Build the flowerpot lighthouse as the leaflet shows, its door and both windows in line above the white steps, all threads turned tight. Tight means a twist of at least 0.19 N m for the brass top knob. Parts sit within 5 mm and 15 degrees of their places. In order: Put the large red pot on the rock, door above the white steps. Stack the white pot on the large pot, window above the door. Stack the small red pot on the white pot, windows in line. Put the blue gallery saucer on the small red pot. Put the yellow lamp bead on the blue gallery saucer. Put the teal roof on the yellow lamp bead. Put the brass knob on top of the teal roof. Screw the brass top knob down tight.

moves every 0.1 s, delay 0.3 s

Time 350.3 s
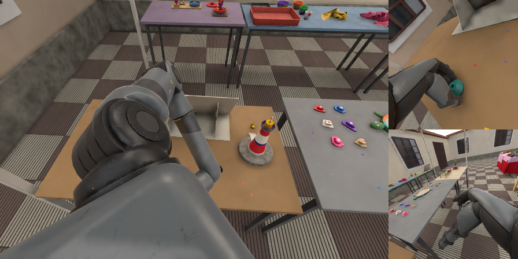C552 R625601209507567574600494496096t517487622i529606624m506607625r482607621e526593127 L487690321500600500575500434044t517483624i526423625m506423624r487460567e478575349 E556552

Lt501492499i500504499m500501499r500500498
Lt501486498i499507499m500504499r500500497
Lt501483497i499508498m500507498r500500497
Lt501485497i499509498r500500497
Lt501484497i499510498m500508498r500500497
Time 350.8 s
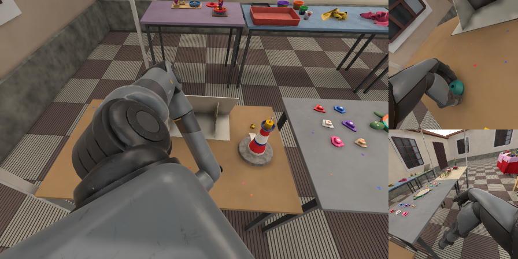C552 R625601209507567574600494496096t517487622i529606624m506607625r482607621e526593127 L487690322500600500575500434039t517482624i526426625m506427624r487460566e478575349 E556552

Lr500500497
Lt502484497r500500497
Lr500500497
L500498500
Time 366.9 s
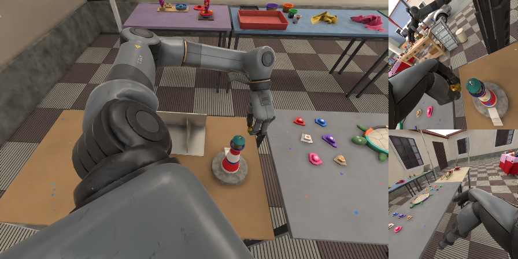C552 R625601209507567574600494496096t517487622i529606623m506607625r482607621e526593127 L551622344500600500477500597017t516472623i525437625m506438624r486458557e467555353 E556552

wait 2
L494500498500500501500
L488500495500500502500
L482500494500500503500
L479500493499500503500
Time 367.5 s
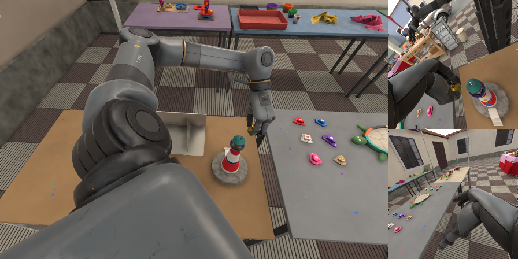C552 R625601209507567574600494496096t517487622i529606623m506607625r482607621e526593127 L551622344500600500477500597017t516472623i525437625m506438624r486458557e467555353 E556552

L485504495499500502500
L493507498500500501500
L498507500
L500506500
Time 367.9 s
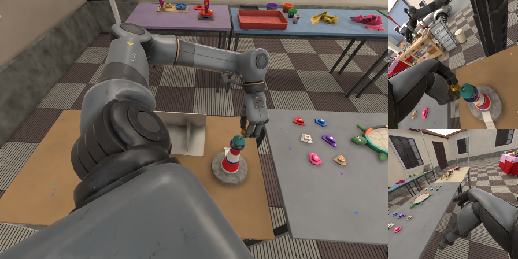C552 R625601209507567574600494496096t517487622i529606623m506607625r482607621e526593127 L543622342496600500477499597017t516472623i525437625m506438624r486458557e462552352 E556552

L500506500
L500505500
L500503500
hold
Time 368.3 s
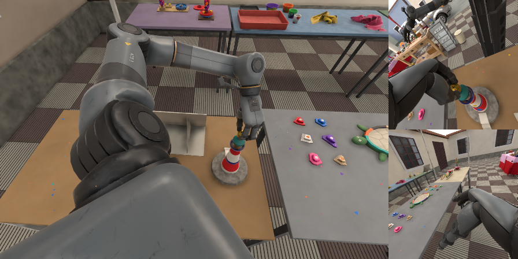C552 R625601209507567574600494496096t517487622i529606623m506607625r482607621e526593126 L542625341495600500477499597017t516472623i525437625m506438624r486458557e461553352 E556552

hold
hold
Le502495501
L500501500
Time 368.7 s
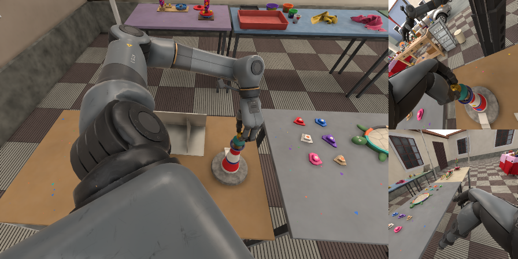C552 R625601209507567574600494496096t517487622i529606623m506607625r482607621e526593127 L542626341495600500477499597017t516472623i525437625m506438624r486458557e461554352 E556552

L500501500
L500501500
L500501500
L500502500
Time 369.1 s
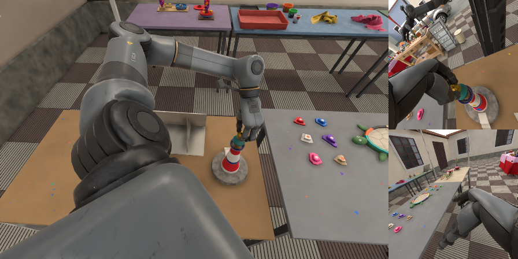C552 R625600209507567574600494496096t517487622i529606623m506607625r482607621e526593127 L542626341495600500477499597017t516472623i525437625m506438624r486458557e461552352 E556552

hold
L500500500
hold
L500500500
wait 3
L500500500500504500500
L501500500500509500500t503483495i499511496
L501501500500514500500m500507497
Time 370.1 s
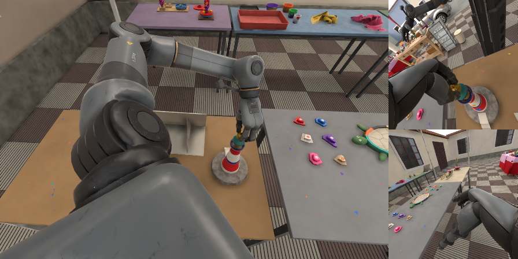C552 R625600209507567574600494496096t517487622i529606623m506607625r482607621e526593127 L542627341495600500477499597017t516472623i525437625m506438624r486458557e461552352 E556552

L501501499500519500500
L500501499500529501500
L500501499500537501500
L500501499500539500500
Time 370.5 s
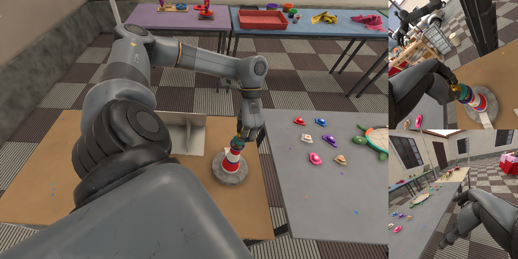C552 R625600209507567574600494496096t517487622i529606623m506607625r482607621e526593127 L542627341495600500489499599017t517472624i525437625m506439624r486458557e465554353 E556552

L500500499501539500500
L499500500501539500500t500482495
L499501500500539501500
L500501500500539501500
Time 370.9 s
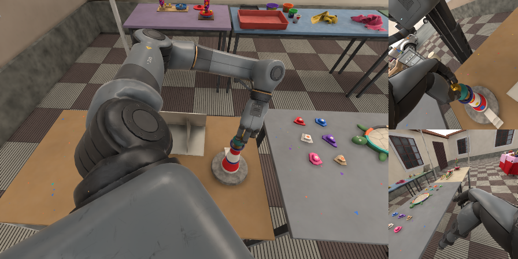C552 R625600209507567574600494496096t517487622i529606623m506607625r482607621e526593126 L542627341496600502539499592017t518472624i525437625m506439624r486458557e475557353 E556552

L500501500501538500500e515488500
L500501500501535500500
L500500500500529501500e509485500
L500501500500517501500
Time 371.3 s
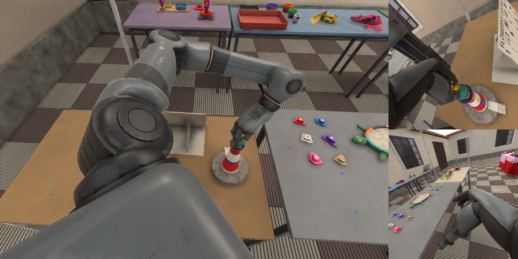C552 R625600209507567574600494496096t517487622i529606623m506607625r482607621e526593127 L541627341498600504584499554017t517472623i525437625m506439624r486458557e484557353 E556552

hold
hold
L500501500500504500500
L500501500500509500500
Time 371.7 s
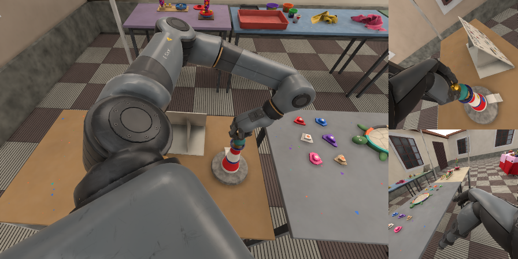C552 R625600209507567574600494496096t517487622i529606623m506607625r482607621e526593127 L541626341500600505599499515017t516471623i525437625m506438624r486458557e488550353 E556552

L500501501500514500500
L500501501500519500500e503490500
L500501501500528500500e504483499
L500501501500536500500
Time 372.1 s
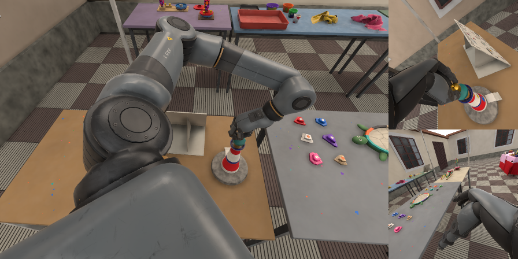C552 R625600209507567574600494496096t517487622i529606623m506607625r482607621e526593126 L541626341500600505600499508017t516472623i525437625m506438624r486458557e488550353 E556552

L500500501501539500500
L500501501501539500500
L501501501500539500500
L501500501500538500500
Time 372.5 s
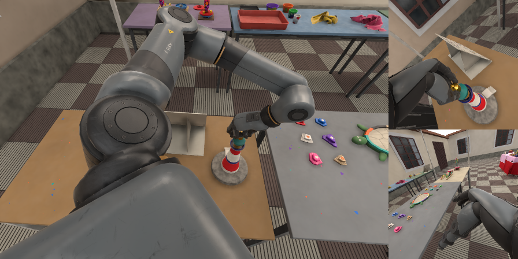C552 R625600209507567574600494496096t517487622i529606623m506607625r482607621e526593127 L541626342503600504594499467017t516471623i525437625m506438624r486458557e489545353 E556552

L501501501501538500500
L501501501501538500500
L501500501500534501500
L501500501500529501500t504483495
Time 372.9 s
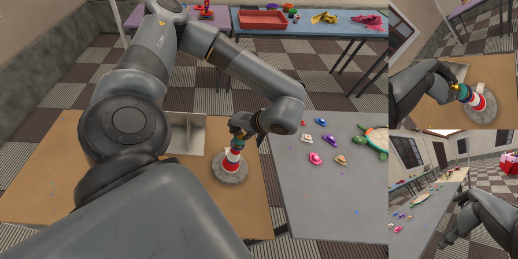C552 R625600209507567574600494496096t517487622i529606623m506607625r482607621e526593127 L542626342505600502559499419017t516472623i525437625m506438624r486458557e483540354 E556552

L501501501500517500500
hold
hold
hold
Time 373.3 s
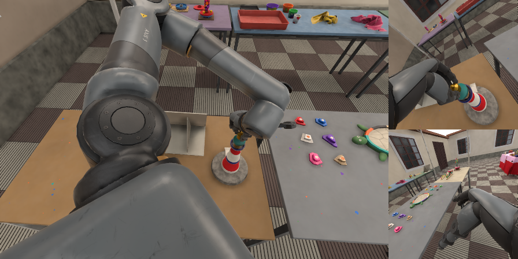C552 R625600209507567574600494496096t517487622i529606623m506607625r482607621e526593127 L542626342504600499510499401017t516472623i525437625m506438624r486458557e473536353 E556552

L501500500500503500500
L501500500500508500500
L501501500500513500500
L500501499500519500500
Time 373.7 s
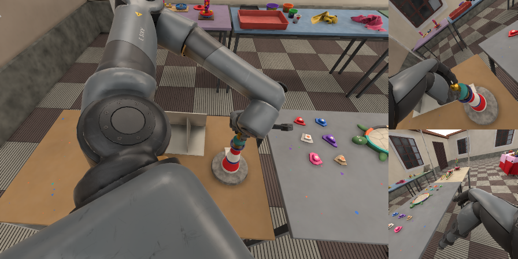C552 R625600209507567574600494496096t517487622i529606623m506607625r482607621e526593127 L542626342505600499505499400017t516472624i525437625m506438624r486458557e472536353 E556552

L500500499500528500500
L501501500500536500500
L501501499500540499500
L500500499500541499500
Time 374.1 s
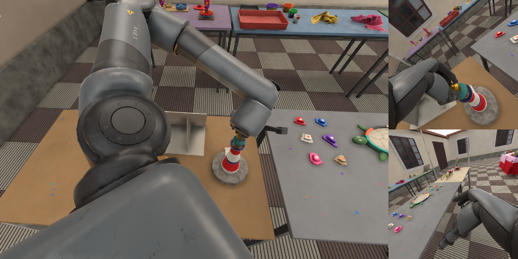C552 R625600209507567574600494496096t517487622i529606623m506607625r482607621e526593126 L542626341504600498485499401017t517472623i525437625m506438624r486458557e466534351 E556552

L500501499500539500500
L501501498500537500500
L500501498500532500500
L500500498500526500500
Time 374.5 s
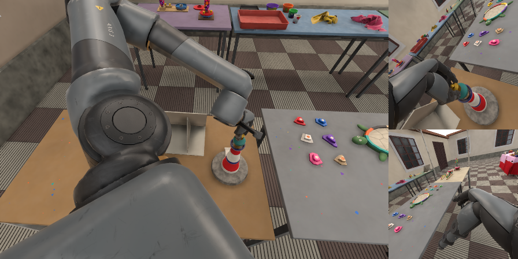C552 R625600209507567574600494496096t517487622i529606623m506607625r482607621e526593126 L542627341503600496432499426017t517471623i525437625m506438624r486458557e451530346 E556552

L501500499499521500500
L501500499499512499500
hold
hold
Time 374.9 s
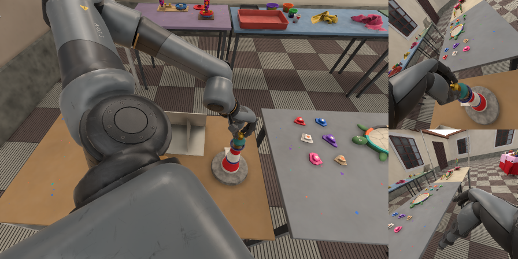C552 R625600209507567574600494496096t517487622i529606623m506607625r482607621e526593126 L541627341500600496406499467017t517471623i525437625m506438624r486458557e445529343 E556552

Lt501484496i499511497
L500501499500498500500t501492499i500505499m500503499
L500501499500495501500t501500500i500499500m500499500
L500501498501489501500t501501500
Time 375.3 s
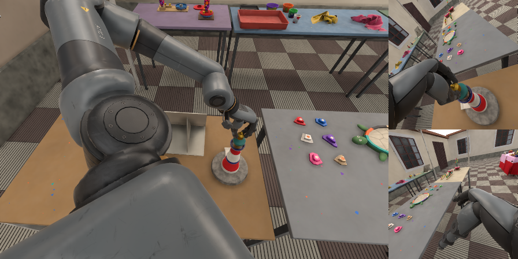C552 R625600209507567574600494496096t517487622i529606623m506607625r482607621e526593126 L542627341501600495403499477017t517472623i525437625m506438624r486458557e444530343 E556552

L500502498501482501500t501501500i500498500m500499500
L500502499501474501500t500502500i500498500m500499500
L500501499502468501500t500503500i500497500m500498500
L500501500503462501500i500497500m500497500e527503513
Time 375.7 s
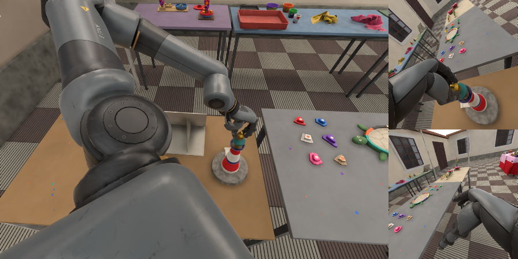C552 R625600209507567574600494496096t517487622i529606623m506607625r482607621e526593126 L542627341500600496405499469021t517473624i525435625m506436624r486458557e445529343 E556552

L501501501502452501500m500498499
L502500502502444501500
L501500502501442501500i500499500m500499500r500501503
L501499501501441501500r500502506
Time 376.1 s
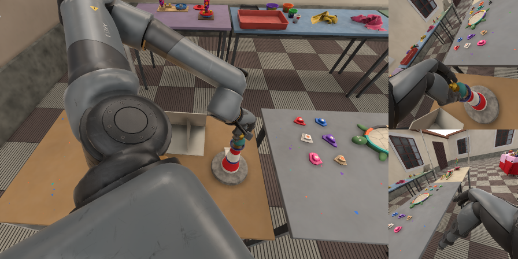C552 R625600209507567574600494496096t517487622i529606623m506607625r482607621e526593127 L541628341500600498429498430027t517476624i525432625m506433625r486458557e452531347 E556552

L500499500501441501500m500499501r500502507e551517505
L499500500500442501500m500499500r500501506
L500499501500442500500r500500504
L499499501500442500500
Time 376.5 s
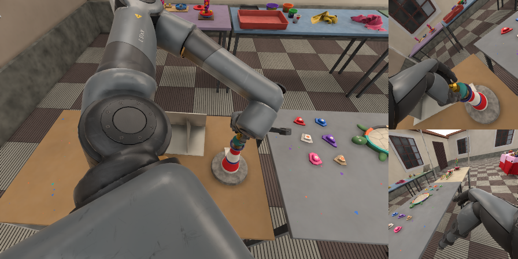C552 R625601209507567574600494496096t517487622i529606623m506607625r482607621e526593126 L542628341501600499507499400028t517476624i526431625m506432624r487459560e474538353 E556552

L499500501500443501500
L499501501500443501500
L500500501500443500500
L499500500500443499500
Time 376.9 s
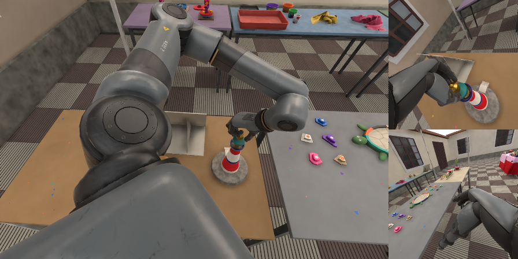C552 R625600209507567574600494496096t517487622i529606623m506607625r482607621e526593127 L542627341501600500575499434029t517476624i526431625m506431624r487460566e487545353 E556552

L499500500499443499500e485505502
Re500499500 L499500501499443500500
L499499501500443500500
L499500500500443499500
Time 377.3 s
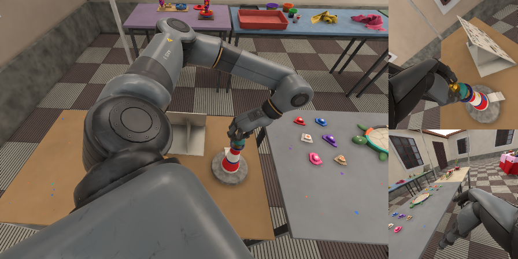C552 R625600209507567574600494496096t517487622i529606623m506607625r482607621e526593126 L541627341500600501596500526029t517476624i526431625m506431624r487460566e487552353 E556552

L498501499500443499500
L499499499500443499500
L499499499500443499500
L499500499500443498500
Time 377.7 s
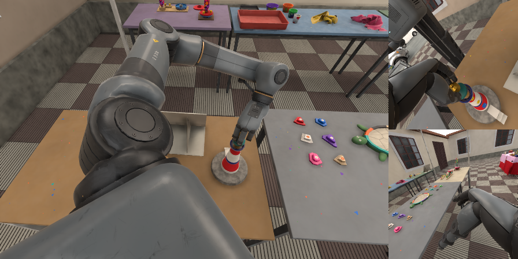C552 R625601209507567574600494496096t517487622i529606623m506607625r482607621e526593126 L541628341499600500541500591029t517476624i526431625m506431624r487460566e475552354 E556552

L500500499500443498500
L500500499500448499500
L500500499500460499500
L500500498500474499500
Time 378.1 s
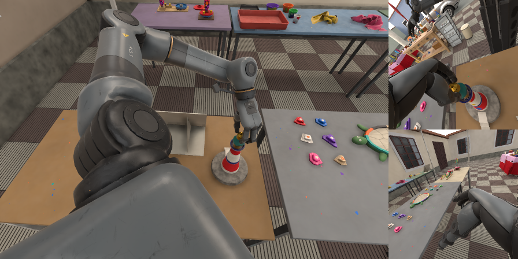C552 R625600209507567574600494496096t517487622i529606623m506607625r482607621e526593126 L541628341499600500456499590029t517476624i526431625m506431624r487460566e457545351 E556552

L500500498500488499500
hold
L500500500
hold
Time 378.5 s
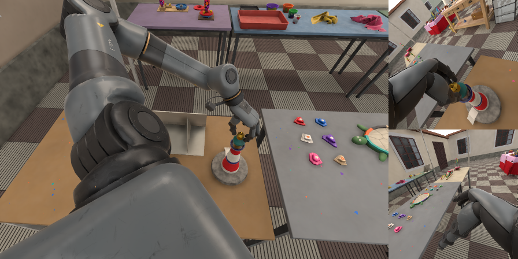C552 R625600209507567574600494496096t517487622i529606623m506607625r482607621e526593127 L542628341499600499412500547029t517476624i526431625m506431624r487460566e447537346 E556552

L500499499501501500500t500494500i499506500m500504500
L500499499501502500500
L499500500501502500500t500494500i499506500m500505500
L500500500500503500500t500500499i499506499m500505500
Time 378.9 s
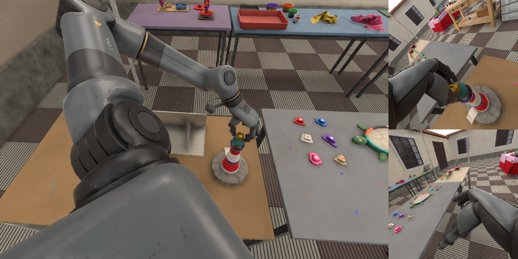C552 R625600209507567574600494496096t517487622i529606623m506607625r482607621e526593126 L541628341500600499411500545029t517476624i526431625m506431624r487460566e446537345 E556552

L500500500500504500500i500501499m500505500
L500500500500506500500t500492498i500504499m500501499
L499500500500510500500t501484496i499506498m500502498r500500497
L499500500500519500500i499507498m500503498
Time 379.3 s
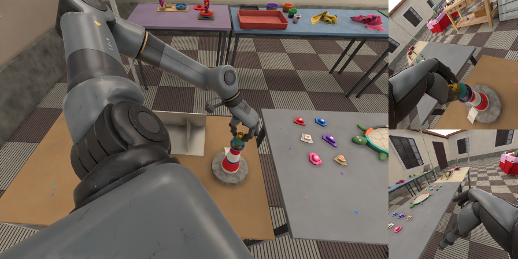C552 R625600209507567574600494496096t517487622i529606623m506607625r482607621e526593127 L541627341500600501412500547021t517472624i525436625m506435625r487460566e446537346 E556552

L500500500500531500500t501487497r500500497
L500500500501543500500m500505498r500500497
L500500500501551500500t501487497i499508498
L500500500500554501500t501485496i499509498m500506498r500500497
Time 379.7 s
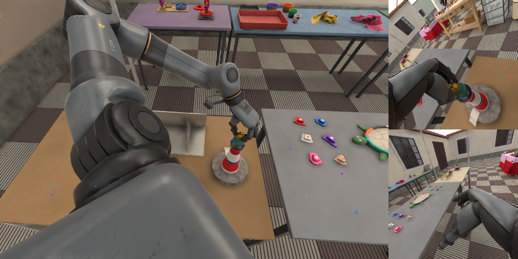C552 R625600209507567574600494496096t517487622i529606623m506607625r482607621e526593126 L541628341500600500422500563018t517471623i525437625m506436624r487460564e448539347 E556552

L500500500500555501500t502483495i499509497r500500497e544517510
L500500500501556501500i499509497m500506498
L500500500502556501500r500499498
L500500500501555501500
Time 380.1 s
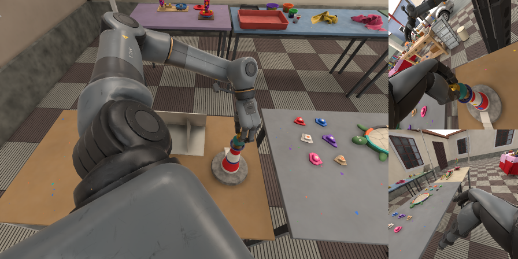C552 R625600209507567574600494496096t517487622i529606623m506607625r482607621e526593126 L541628341501600500484500599018t517471623i525437625m506436624r487460561e461549352 E556552

L500500500501555501500
L500500500501555501500r500499499
L500500499501555500500
L500500499501555500500e514487499
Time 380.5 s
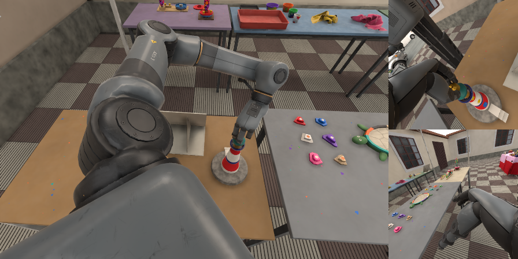C552 R625600209507567574600494496096t517487622i529606623m506607625r482607621e526593126 L541627342501600499563500577017t517471623i525437625m506437624r487459558e478553354 E556552

L500500499502555500500
L500500499502555500500
L499500499501555500500
L499500499501556500500
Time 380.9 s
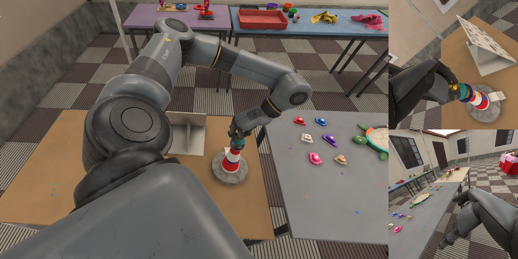C552 R625600209507567574600494496096t517487622i529606623m506607625r482607621e526593126 L541627342501600498600500505017t517471623i525437625m506437624r487458557e487550353 E556552

L499500499501555500500
L499500499500555500500
L499500499500556500500
L499500499500555499500
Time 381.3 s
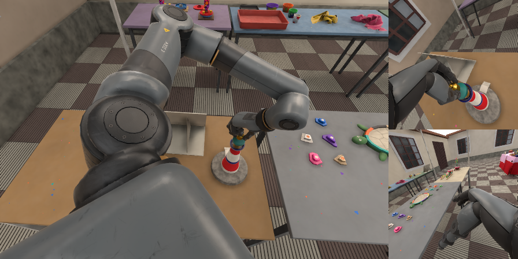C552 R625600209507567574600494496096t517487622i529606623m506607625r482607621e526593126 L541627342500600499570500428017t518471623i525437625m506437624r487458557e485544353 E556552

L499500499500555499500e452480491
L499500499500556500500
L499500499500553500500
L498500499500548499500
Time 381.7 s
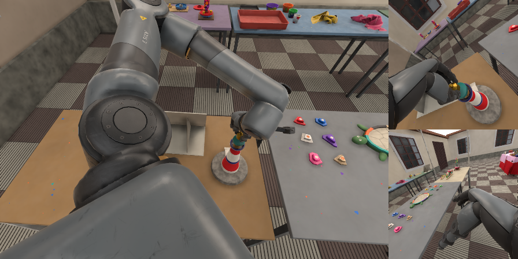C552 R625600209507567574600494496096t517487622i529606623m506607625r482607621e526593127 L542627341499600500494499400017t518471623i525437625m506437624r487458557e471537353 E556552

L498500499499544499500
L499500499499537499500
L499500499499530499500
L499499500499521499500
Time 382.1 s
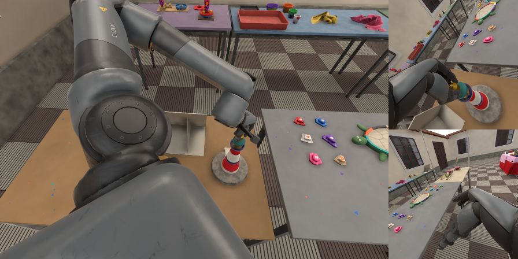C552 R625601209507567574600494496096t517487622i529606623m506607625r482607621e526593127 L542628341498600501424499435017t518470623i525437625m506437624r487458557e452531347 E556552

Lt500484496i499511497m500507497r500499499
L500499500500502499500
Lt500487496i499509497m500506497
Lt500489497i499508498m500505498
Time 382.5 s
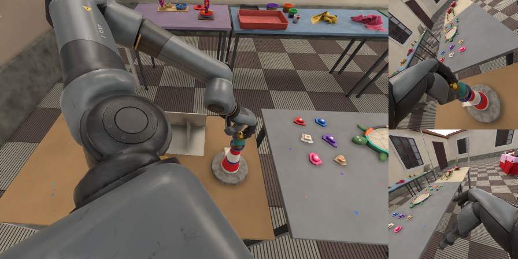C552 R625601209507567574600494496096t517487622i529606623m506607625r482607621e526593126 L541628341499600500403499475017t517470623i525436625m506436624r487458557e446530343 E556552

L500500500500499500500t500494499i500504499m500502499
L500500500500497500500t500499500i500500501m500500501
L500500500500492500500t500501500i500499500m500499500
L500500500500485500500t500501500i500499500m500499500
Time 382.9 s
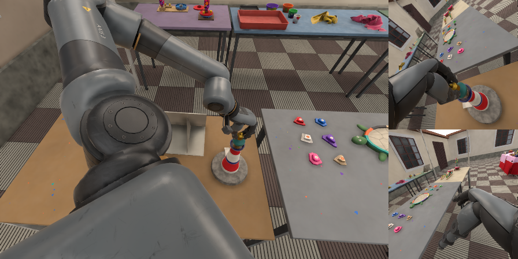C552 R625601209507567574600494496096t517487622i529606623m506607625r482607621e526593127 L541628341499600501403500477017t517471624i525437625m506436624r486457556e445530344 E556552

L500501500500477500500t500502499i500498499m500498499
L500501500500468500500t500502500i500497500m500498500
L500500500500459500500t500504500i501495499m500495500r500502504
L501499500500450500500m500496500r500501505e538508517
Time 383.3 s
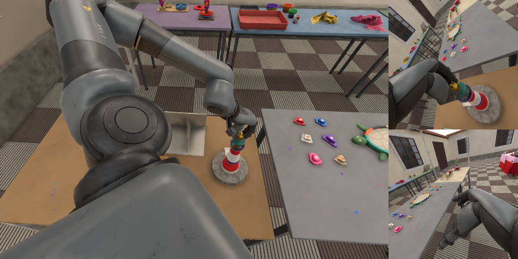C552 R625601209507567574600494496096t517487622i529606623m506607625r482607621e526593127 L541628341499600500405500468021t516472624i525435626m506435625r486457556e446530344 E556552

L502499500500444500500t500502500i500498500m500499500r500501505
L502500501500443500500r500501506
L501501500500443500500e554517510
L499500500499442501500i500501500r500501504
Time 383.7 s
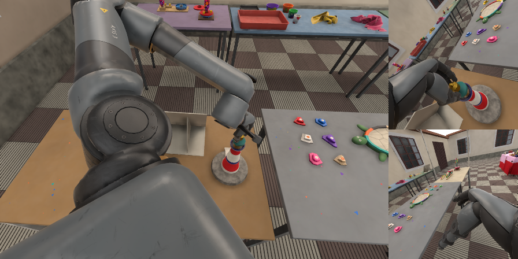C552 R625600209507567574600494496096t517487622i529606623m506607625r482607621e526593127 L541628341499600500443499418029t516476624i526430624m506430624r487458559e457532349 E556552

L499500500499442501500
L499501499499442501500
L499500499499443501500
L499500500499443500500
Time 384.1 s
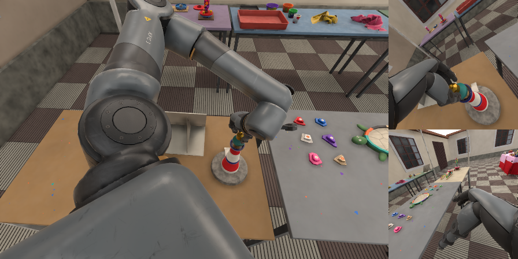C552 R625601209507567574600494496096t517487622i529606623m506607625r482607621e525593126 L541628342501600500527500404030t516476624i526430625m506431624r487459565e478539353 E556552

L499501500499443500500
L499501500499443500500e499511500
L499500500500443500500
L500499501500443500500
